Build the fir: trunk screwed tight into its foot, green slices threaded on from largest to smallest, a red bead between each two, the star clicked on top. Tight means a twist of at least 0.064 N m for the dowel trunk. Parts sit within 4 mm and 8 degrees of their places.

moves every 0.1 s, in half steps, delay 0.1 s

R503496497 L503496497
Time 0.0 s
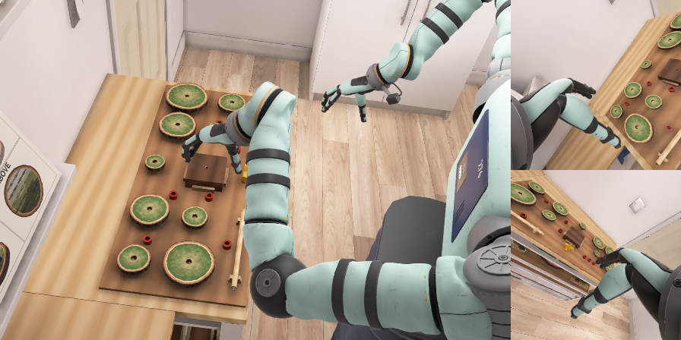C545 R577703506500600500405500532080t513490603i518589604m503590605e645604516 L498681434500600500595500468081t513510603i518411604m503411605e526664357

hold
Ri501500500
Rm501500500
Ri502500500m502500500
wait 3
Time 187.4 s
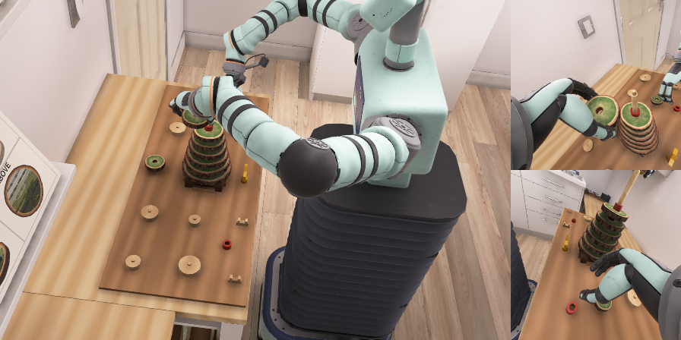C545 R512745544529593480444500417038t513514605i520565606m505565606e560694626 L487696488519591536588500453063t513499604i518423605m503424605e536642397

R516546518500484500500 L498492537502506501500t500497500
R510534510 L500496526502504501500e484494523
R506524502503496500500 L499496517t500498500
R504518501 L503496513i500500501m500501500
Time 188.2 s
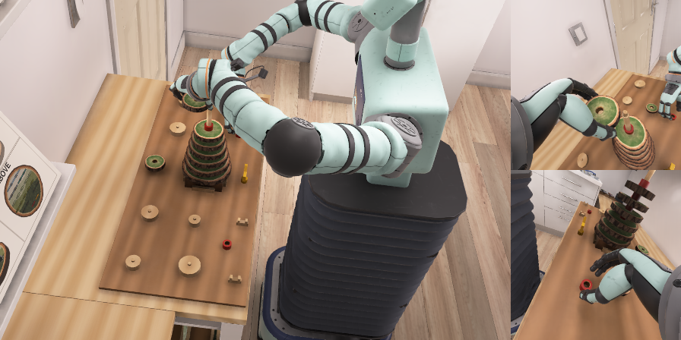C545 R516758548532593483453500412038t513514605i520565606m505565606e563702625 L486695498521591535586500449063t513499604i518423606m503423605e530640405

Li500503500
Li500502500
R503498500 Lt500495500
L503498500500502500500
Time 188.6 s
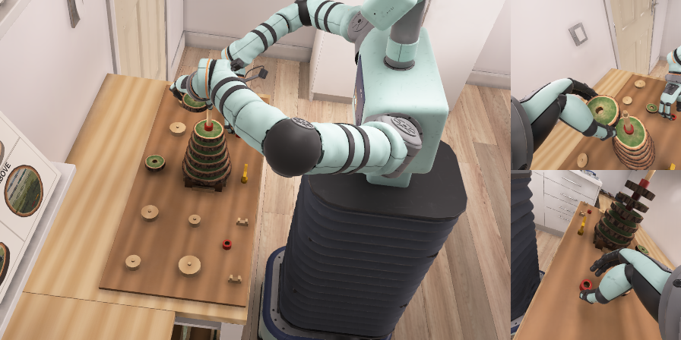C545 R516758548532593484453500412038t513514605i520565606m505565606e563702625 L486695498521591535586500449062t514498604i518423606m503424605e530640405

R501506498t500507500i500494500m500494500 L507498503
R501522498 L517496508
R503526497i500494500m500494500 L526496516
R503516500t500501499i500498499m500498499 L529496521
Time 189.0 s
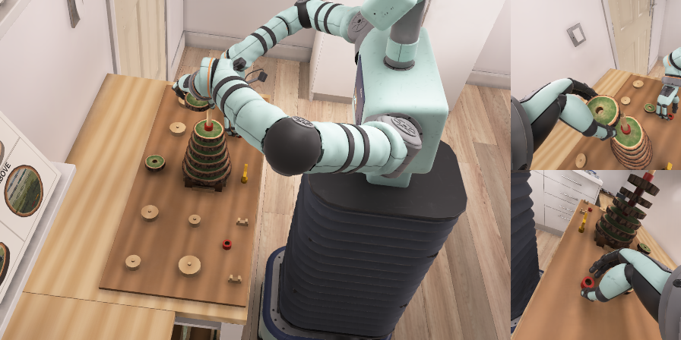C545 R515761548532593483453500412028t513519605i520560606m505560606e563703624 L488695499521591535586500448062t514498604i518423606m503424605e530640406

R503506500t500505499i499496499m500497499 L528498520
Rt500502500i500497500m500497500 L526500516
Rt500502500i500498500m500498500 L518504509
Rt500503500i500498500m500498500 L509506505t499495501m501503500
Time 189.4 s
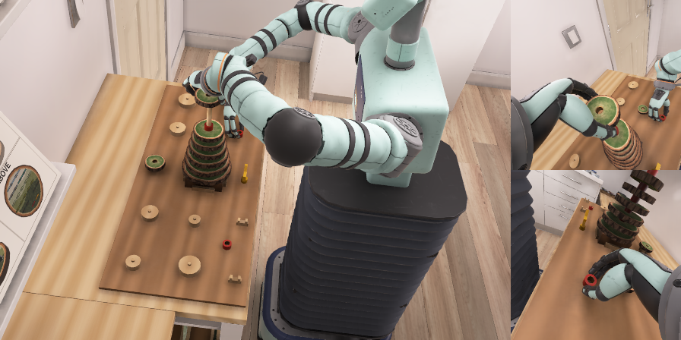C545 R516763548532593483453500412021t513522604i520556605m505558605e564705624 L493695503521591535586500448062t514498604i518423606m503424605e530637408

Rt500504499i500498499m500497499 L504508501
L504512501
Ri500498500 L503518500
Rm500499500 L503524500
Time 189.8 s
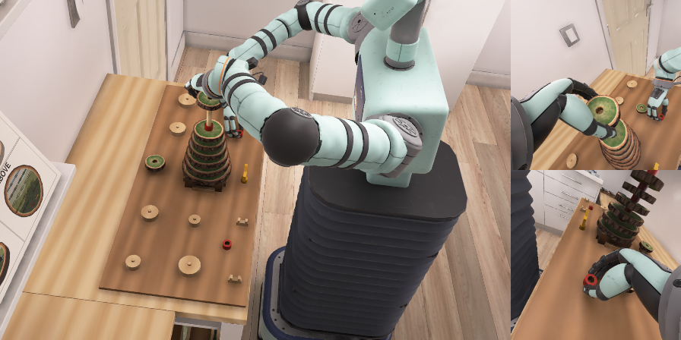C545 R516763548532593483453500412018t513524604i520555605m505555604e564705624 L494698504521591535586500448062t513498605i518423606m504424605e529638409

L503532500
L503544500
R501494498i499497499 L501552498e482524509
R501488498 L501554498
